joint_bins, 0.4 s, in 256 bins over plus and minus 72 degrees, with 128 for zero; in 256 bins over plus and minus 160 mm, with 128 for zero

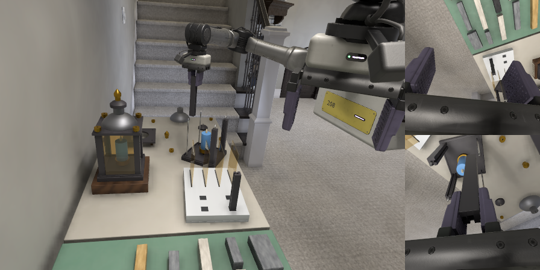R joints 104 62 -94 106 99 -96 -5, 490 -346 349, 0 1 -100, 76 -65 0, 20. L joints 121 59 -97 93 107 -108 86, 498 383 483, 0 0 -100, 77 -64 0, 94. Torso joints 397. Base. Camera 741 629 603, -26 -86 -43, -96 26 7

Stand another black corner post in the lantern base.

127 128 128 125 127 129 126 30 128 128 128 128 128 128 128 255 128 128 128 128
